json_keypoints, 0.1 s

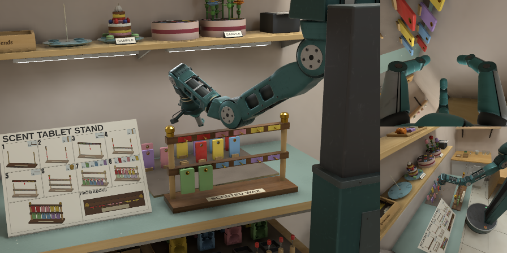R 702 108 224, 75 -48 -44, 52 2 85, 64, tips 0 -40 153, 35 20 153, -35 20 152. Base. Camera -935 697 667, 91 -31 -28, -33 -94 -3
{"arm": {"points": [611.3, 166.0, 277.2, 679.9, 106.9, 188.0, 723.6, 108.9, 259.8], "thumb": [0.0, -40.3, 152.7], "index": [35.0, 20.2, 152.9], "middle": [-34.9, 20.2, 152.4]}, "base": [0.0, 0.0, 0.000]}

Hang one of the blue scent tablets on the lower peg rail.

{"arm": {"points": [649.2, 113.5, 253.4, 718.2, 59.3, 161.4, 769.2, 85.3, 222.3], "thumb": [0.0, -40.6, 152.6], "index": [35.1, 19.7, 152.9], "middle": [-34.7, 20.3, 153.1]}}
